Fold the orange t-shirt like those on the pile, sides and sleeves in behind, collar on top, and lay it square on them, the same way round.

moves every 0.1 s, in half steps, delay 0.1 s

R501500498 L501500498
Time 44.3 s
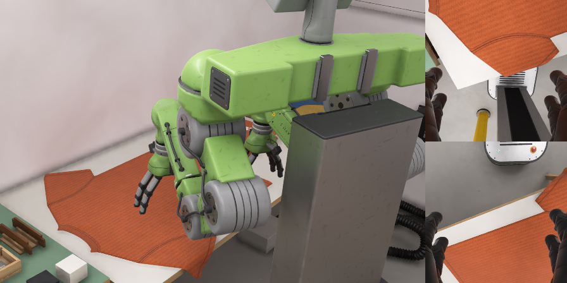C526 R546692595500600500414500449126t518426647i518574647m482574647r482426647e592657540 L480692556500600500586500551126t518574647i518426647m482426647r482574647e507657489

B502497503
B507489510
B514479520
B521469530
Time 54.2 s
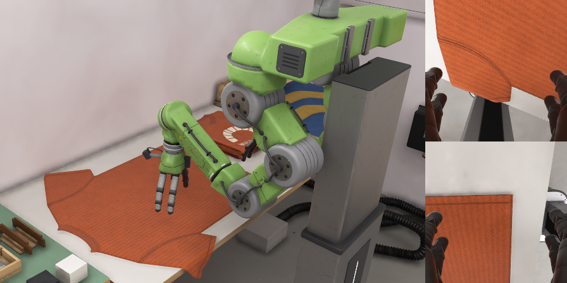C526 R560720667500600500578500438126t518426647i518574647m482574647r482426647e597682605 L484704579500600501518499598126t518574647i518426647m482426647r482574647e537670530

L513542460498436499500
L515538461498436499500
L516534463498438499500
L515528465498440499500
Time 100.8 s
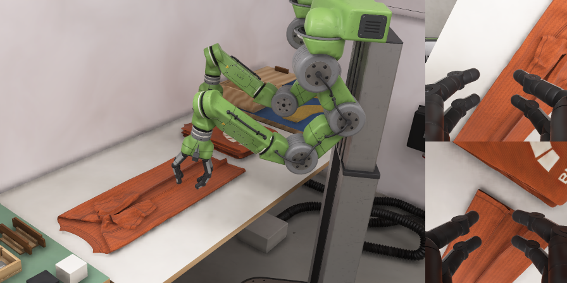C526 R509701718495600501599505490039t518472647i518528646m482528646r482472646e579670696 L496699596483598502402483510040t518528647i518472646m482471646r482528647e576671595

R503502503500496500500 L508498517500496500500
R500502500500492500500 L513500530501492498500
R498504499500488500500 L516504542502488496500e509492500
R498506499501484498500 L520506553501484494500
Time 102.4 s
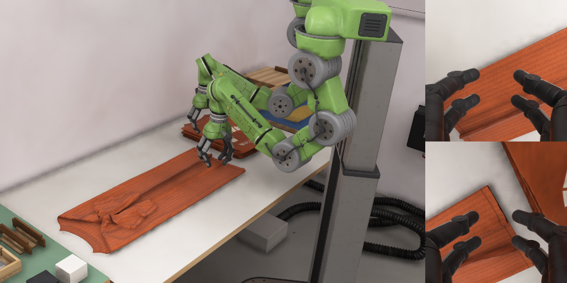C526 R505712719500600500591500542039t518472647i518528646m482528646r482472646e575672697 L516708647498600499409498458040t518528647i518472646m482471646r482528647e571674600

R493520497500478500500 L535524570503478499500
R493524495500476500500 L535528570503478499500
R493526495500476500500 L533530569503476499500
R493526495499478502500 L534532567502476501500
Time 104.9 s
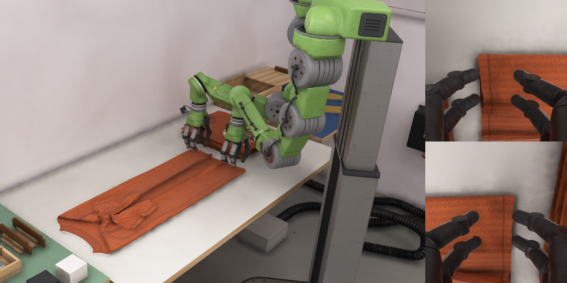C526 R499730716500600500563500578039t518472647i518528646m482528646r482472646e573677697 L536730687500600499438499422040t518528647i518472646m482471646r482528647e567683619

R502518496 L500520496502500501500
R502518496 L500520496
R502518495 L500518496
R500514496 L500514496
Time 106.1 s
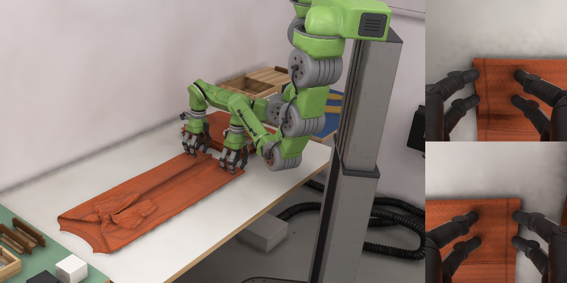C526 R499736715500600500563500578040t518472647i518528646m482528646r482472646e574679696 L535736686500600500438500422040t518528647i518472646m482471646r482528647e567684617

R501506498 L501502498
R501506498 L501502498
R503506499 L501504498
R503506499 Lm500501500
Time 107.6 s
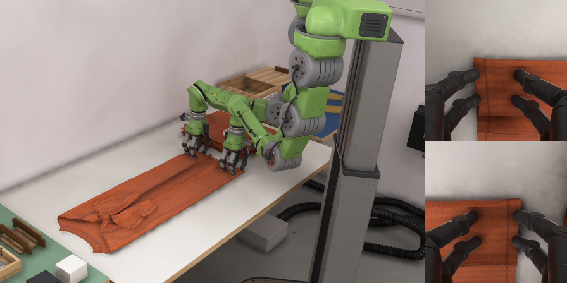C526 R499737715500600501563500578040t518472647i518528647m482528647r482473647e574679696 L536737686500600501438500422040t518528647i518473647m482472647r482528647e567685617

R499504493t500505500r500505500 L497504492t500495500
R497504492t500505500i500495500m500495500r500505500 L495504491t500494500i500505500m500506500r500495500
R497504492t500505500i500495500m500495500r500505500 L496504489i500505500m500505500r500495500
R499504493t500505500r500505500 L498504490t500495500m500505500r500495500
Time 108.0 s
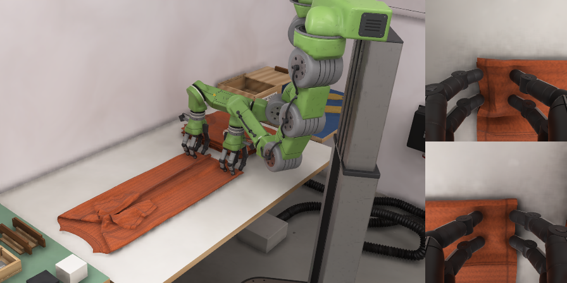C526 R498737714500600500563500578029t518478647i518523646m482524646r482478647e573679696 L535737685500600500438500422030t518523647i518477646m482478647r482523646e567685616

R499504493t500505500i500495500m500495500r500505500 L497504492t500494500i500504500m500506500r500495500
R499504493t500505500i500496500m500496500r500505500 L497504492i500504500r500495500
R499504493t500505500i500496500m500496500r500505500 L498504490t500494500i500504500m500506500r500495500
R497504492t500506500i500496500m500496500r500505500 L498506490t500494499i500505500m500506499r500495500
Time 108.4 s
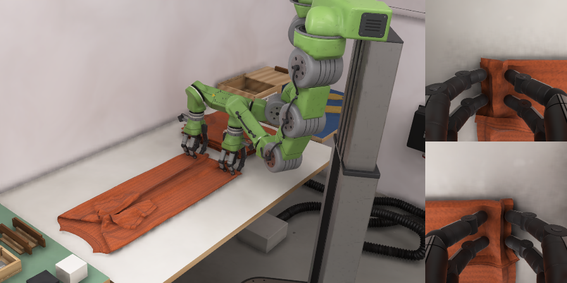C526 R498737713500600500563500578018t518484647i518518646m482519646r482483647e573679696 L534737684500600500438500422019t518516647i518481646m482483647r482517646e567685615

R497504492t500506500i500496500m500496500r500505500 L497506492t500494500i500505500m500506500r500495500
R499506493t500506500i500496500m500496500r500505500 L498506490t500495500i500505500m500506500r500495500
R499506493t500506499i500495500m500495500r500505500 L498506490t500495500i500506500m500506500r500495500
Rt500507499r500505500 Lt500494500i500506500m500507499r500494500
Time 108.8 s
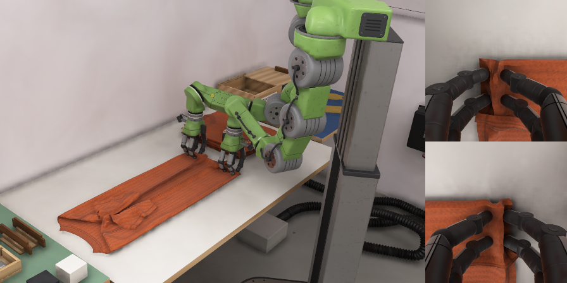C526 R497737712500600501563500578010t518489647i518516647m482516647r482488647e572679696 L533737683500600501437500422012t518511647i518483647m482487648r482513647e567685615

Rt500507499i500494500m500495500r500505500 L500504496t500494500i500506500m500508499r500495500
R503506499i500499499m500499499r500506499 Lt500493499i500507499r500494499
Rt500502499m500499499r500507499 Lt500498499i500508499m500508499r500493499
Rr500507499 Li500503498m500504498r500493499
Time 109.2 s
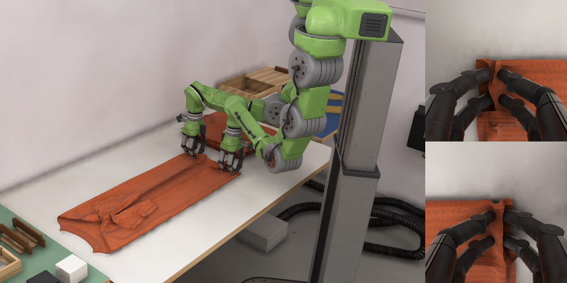C526 R496737712500600501563500578006t518493648i518516648m482516647r482491648e572679696 L532737683500600500438500422006t518508648i518486648m482490648r482510648e567685615

Rt500503499i500496499m500497500r500504499 Lt500495498i500505498m500506497r500496498
Rt500515493i500479491m500480492r500520489 Lt500482492i500522490m500524488r500479489
Rt500526485i500463480m500464480r500535476 Lt500472484i500537478m500539475r500464476
Rt500532477i500455469m500455469r500543465 Lt500465476i500546466m500548463r500456465
Rm500457470r500541466
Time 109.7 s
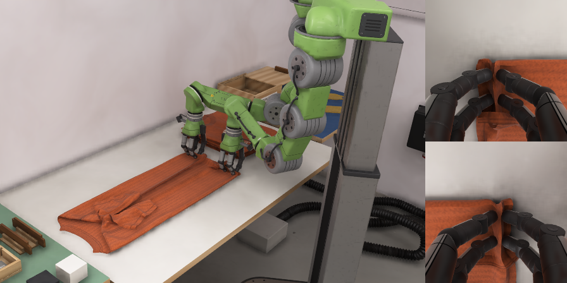C526 R496737711500600500563500578002t519496646i518514646m482513646r482495646e572679696 L532737683500600500438500422002t518506647i518488647m482491648r482508647e567685614

Rm500458471
Lm500546463
hold
R503502499 L503500497
R500490496 L501490494i500545467
R497478492 L497478492
R493464486 L492462488500502500500
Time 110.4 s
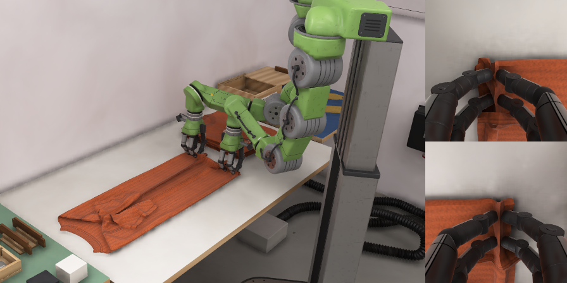C526 R496735711500600500563500578002t519496646i518514646m482513645r482495646e571678696 L532735682500600500438500422002t518506647i518488647m482491648r482508647e567685614

R490450483 L490452483
R487444479497500501500 L487448479
R486444476 L484446477497500501500
R485444476497498503500 L483444475495500502500
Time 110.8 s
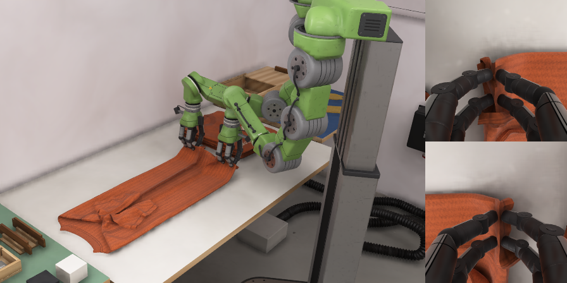C526 R493725707499600499563501578002t519496646i518514646m482513645r482495646e569676696 L529725678500600500437500423002t518506647i518488647m482491648r482508647e566684614

R483446475497500503500 L483446475494500504500
R482446472495500502500 L481448474494500504500
R480448471494500504500 L480448471494500504500
R478450471494500504500 L479450469494500504500
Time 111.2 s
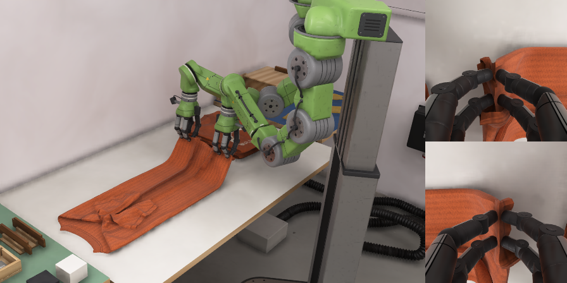C526 R489713702497600496562505578002t519496646i518513646m482513645r482495646e565672696 L525713673497600496437496423002t518506647i518488647m482491648r482508647e565679614

R477452468496500505500 L476452470496500505500
R476454465496500505500 L474454469495500507500
R474458464494500504500 L473456466493500506500
R472458464493500506500 L472456464493500506500
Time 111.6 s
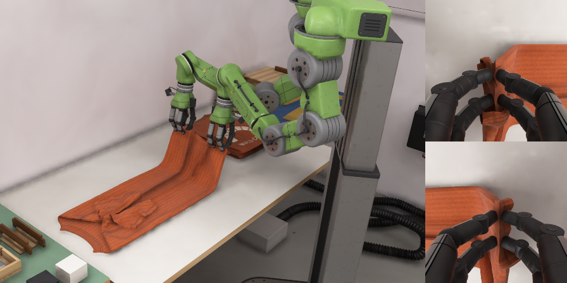C526 R483703695494600492562510578001t519496646i518513646m482513645r482495646e560668695 L519703666494600492437490423002t518506647i518488647m482491648r482508647e565668612

R473460462493500506500 L473460462493500506500
R475464463494500504500 L475464463494500504500
R476468465494500504500e484494497 L475468467496500505500e500460489
R482476472 L479476473496500505500
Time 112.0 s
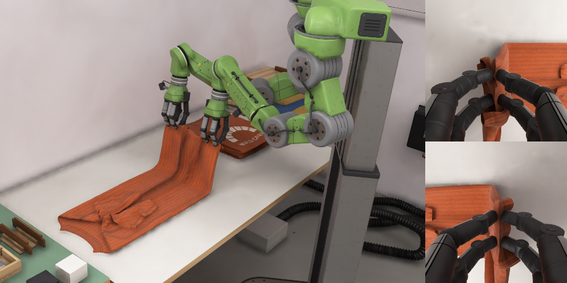C526 R477695687491599488562515577001t519496646i518513646m482513645r482495646e554664694 L513695658491599488437485423002t518506647i518488647m482491647r482508647e565660610

R487484481 L487486481
R493492490499500502500 L496494489
hold
L502498501
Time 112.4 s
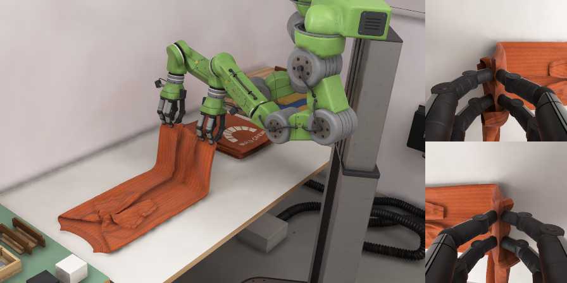C526 R474692683489599487562517577001t519496646i518513646m482513645r482495646e551662693 L510692654490599487438483424002t518506647i518488647m482491647r482508647e565655608

hold
hold
hold
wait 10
B501501500
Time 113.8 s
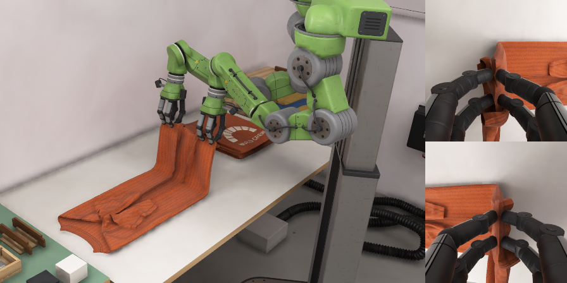C526 R474692683489598487562517577001t519496646i518513646m482513645r482495646e551662693 L510692655489599487438483424002t518506647i518488647m482491647r482508647e565655608

B504507500
B510516500
B517526500
B523534500
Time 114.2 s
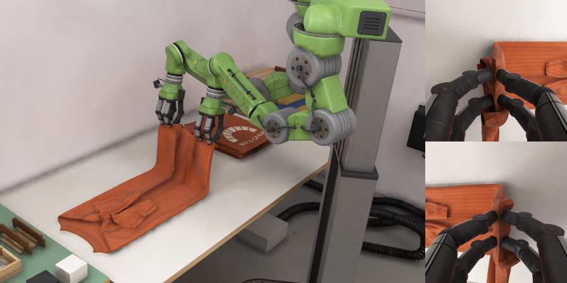C526 R471692680489598486562518577001t519496646i518513646m482513645r482495646e548663690 L507692652489598486438482424002t518506647i518488647m482491647r482508647e563655605

B528542501
B532548501
R501500498 B535552500
B536553500
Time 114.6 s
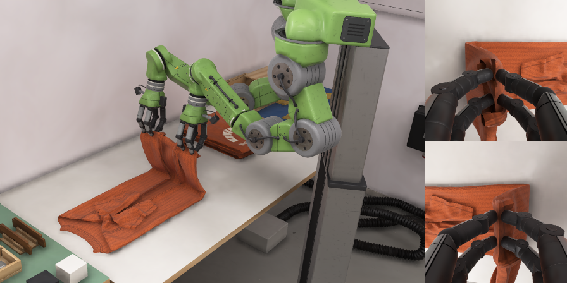C526 R456692661489598487562517577001t519496646i518513646m482513645r482495646e535662673 L492692632489599487438483424002t518506647i518488647m482491647r482508647e549655589

B535552501
L504498500 B533549501
B530544500
B525538500
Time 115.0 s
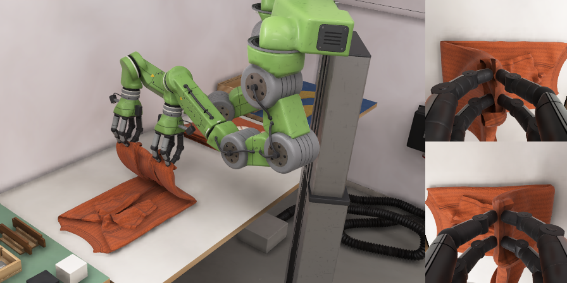C526 R438692640489599487562517577001t519496646i518513646m482513645r482495646e518663652 L474692611490599487438483423002t518506647i518488647m482491647r482509647e532655568

B520531500
B514522500
B508511500
hold
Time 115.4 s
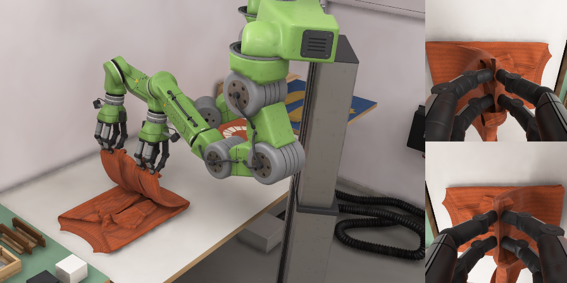C526 R429692628489599487562517577001t519496646i518513646m482513645r482495646e507663639 L465692599490599487438484423002t518506647i518488647m482491647r482508647e522655554

hold
hold
hold
hold
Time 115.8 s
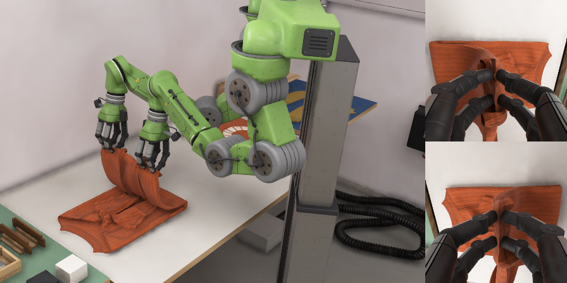C526 R430692630489598486562518577001t519496646i518513646m482513645r482495646e507663638 L466692601489598486438483424002t518506647i518488647m482491647r482508647e521655554

hold
hold
hold
hold
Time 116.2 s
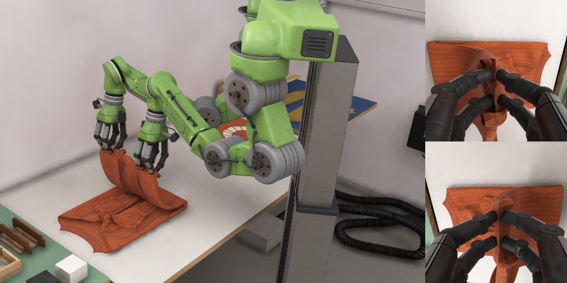C526 R429692628489599487562517577001t519496646i518513646m482513645r482495646e506663638 L465692600490599487438483423002t518506647i518488647m482491647r482508647e521655554

hold
hold
hold
R495504491 L496506489
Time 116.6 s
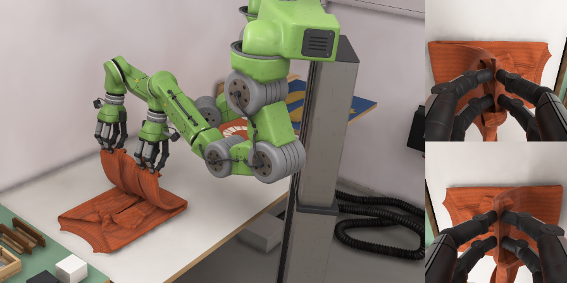C526 R430692629489598486562517577001t519496646i518513646m482513645r482495646e506663638 L465692600489599487438483424002t518506647i518488647m482491647r482508647e521655554

R490512483 L490512483
R485520474 L485520474
R481524468 L481524470e503510488
R479528464 L480530465
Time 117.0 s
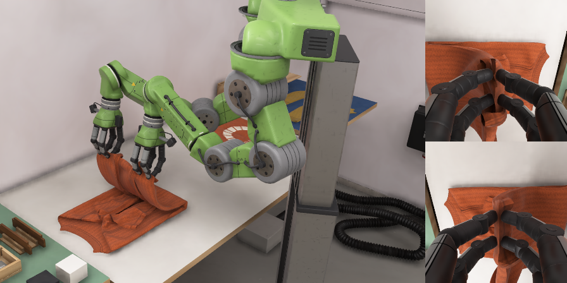C526 R427696625489599487562517577001t519496646i518513646m482513645r482495646e505664637 L462696596490599487438483424002t518506647i518488647m482491647r482508647e521658553

R479532464 L479534464
R478534466 L477536463
R478536466 L478536466499498502500
R479536469 L479536469
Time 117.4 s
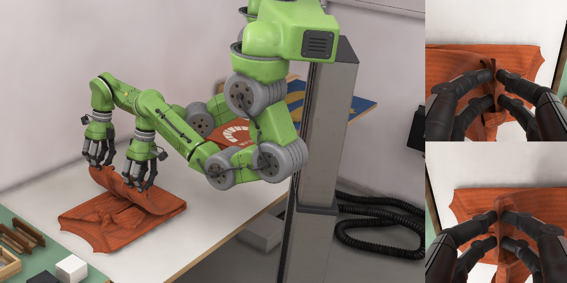C526 R421703617490599487562517577001t519496646i518513646m482513645r482495646e501666634 L457703588490599487438483423002t518506647i518488647m482491647r482509647e521661550

R481538470 L479538469
R480540471 L478540471
R480542471 L480542471
R482542472 L482542472
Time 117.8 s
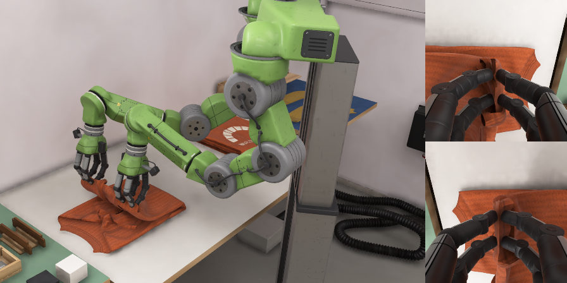C526 R416712611490599487562517577001t519496646i518513646m482513645r482495646e497668631 L452712582490599487438483423002t518506647i518488647m482491647r482508647e521666548

R483542475 L483544475
R482544477 L482544477
R484544477502500501500 L484544477502500501500
R487542481503500499500 L487544479503500499500
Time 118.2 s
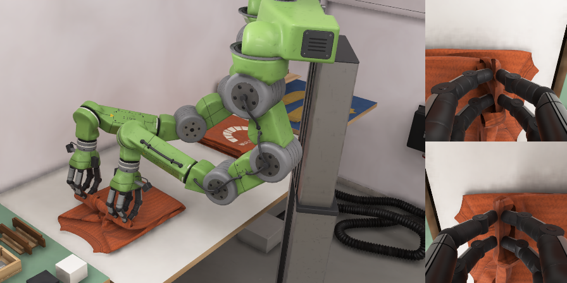C526 R411723605490599487562517577001t519496646i518513646m482513645r482495646e494668629 L447722576490599487438483423002t518506647i518488647m482491647r482508647e521671547

R490540483503500499500 L488540482503500499500
R492532488 L492532488503500499500
R495522491502500501500 L495524491
R499512497 L498512495
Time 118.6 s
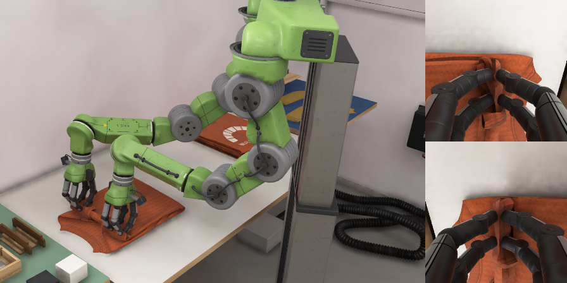C526 R409731602491599489562514577001t519496646i518513646m482513645r482495646e490666626 L445731573491599489438486423002t518506647i518488647m482491647r482508647e520673547

hold
hold
hold
hold
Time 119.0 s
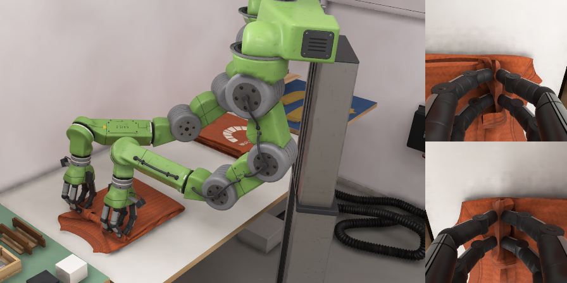C526 R408732601491599489562514577001t519496646i518513646m482513645r482495646e489666626 L445732572491599489438486423002t518506647i518488647m482491647r482508647e520674546

hold
L502500501
R502500501
hold
L502500501
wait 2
Rt500527481i500461475m500463476r500537472 L501500498t501471480i500540472m500542469r500460471
R501500498t500508492i500480489m500481490r500516488 L500500496t500490491i500521488m500521486r500481487
R498500495t500485499i500505499m500506500r500488499 L498500495t500513498i500494498m500492497r500509498
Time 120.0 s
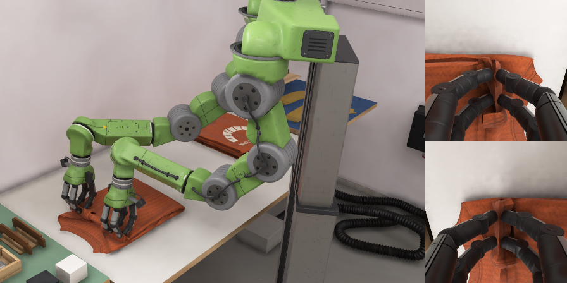C526 R408732601491599489562514577001t519496646i518513646m482513645r482495646e489666626 L444732572491599489438486423002t518506647i518488646m482491647r482509647e520674547

R496498494t500477500i500515501m500515501r500478500 L498500495501500498500t500521500i500483501m500481500r500519500
R496498494500500500500t500477501i500520503m500519502r500476501 L499500493t500522501i500478502m500478501r500522501
R499500493t500486501r500482501 L499500493m500481501
R499500493t500496501i500506501m500506501r500493501 L499500493t500504500i500493500m500493500r500507500
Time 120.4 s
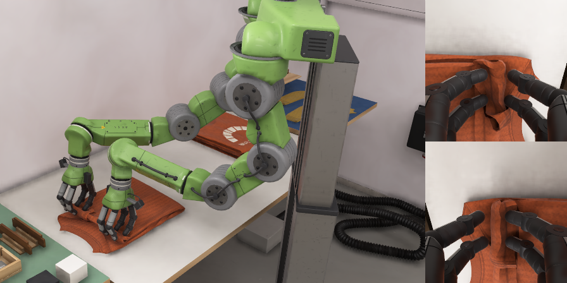C526 R407732600491599489562514577031t519475646i518523646m482523646r482478646e488665625 L444732571492599489438487423031t518525647i518478646m482478647r482523646e519674546

R498498495t500501500m500501500r500500501 L499498493i500499500m500499500r500501500
R498498495i500499500m500499500r500502500 L499498493r500498500
R499498493r500502500 L497500492i500501500
R499500493 L497502492500502500500t500499500i500501500m500501500
